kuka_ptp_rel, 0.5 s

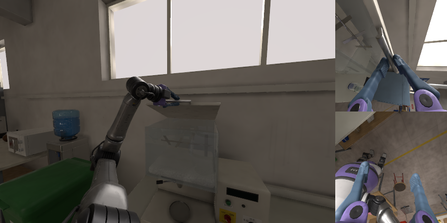R joints 157 38 -125 88 -42 105 -139, 409 -260 1383, 0 0 -100, 0 -100 0, 100. L joints 146 97 -78 117 -109 88 -58, 347 563 1478, 93 31 -21, 17 16 97, 11. Torso joints 315. Camera 79 83 1470, 42 90 -8, 91 -42 0

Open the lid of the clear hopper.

L: PTP_REL {A1 -2.73, A2 -11.39, A3 3.44, A4 -17.09, A5 -7.24, A6 -10.59, A7 -10.66}
L: GRIP(0.0)
